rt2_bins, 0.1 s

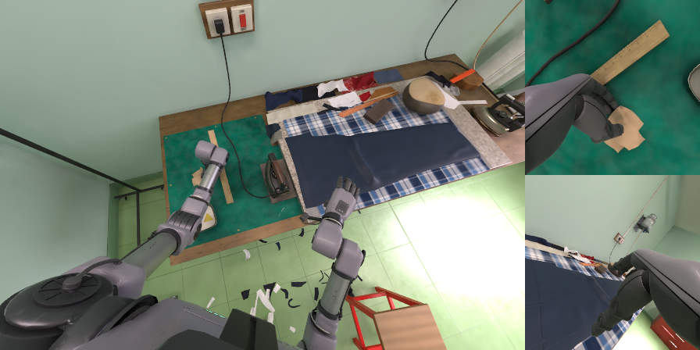R 466 -183 245, 53 -12 -84, 81 -22 55, 96, tips 15 -12 123, 26 105 124, 5 106 125, -16 106 122, -40 102 103. L 426 394 30, -43 55 -71, -44 56 70, 30, tips 15 -24 124, 22 -69 126, 5 -68 125, -13 -67 121, -33 -70 110. Base. Camera 213 18 883, 34 12 -93, 32 -95 0

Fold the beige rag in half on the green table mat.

0 128 128 128 128 128 128 0 128 128 128 128 128 128 128 128 128 128 128 128 128 128 128 130 126 130 128 128 128 168 128 128 128 128 128 128 128 127 128 128 128 128 128 128 128 128 128 128
